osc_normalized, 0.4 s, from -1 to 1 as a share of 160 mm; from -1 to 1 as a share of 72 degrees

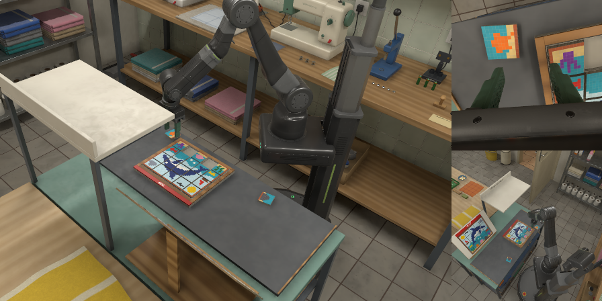R 539 79 73, 0 0 -100, -70 71 1, 56. Base. Camera 359 1421 1081, -2 -77 -63, -100 -2 6

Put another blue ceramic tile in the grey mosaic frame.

[0.016, -0.240, -0.109, -0.001, -0.003, -0.017, -0.02, 0.000, 0.000, 0.000]
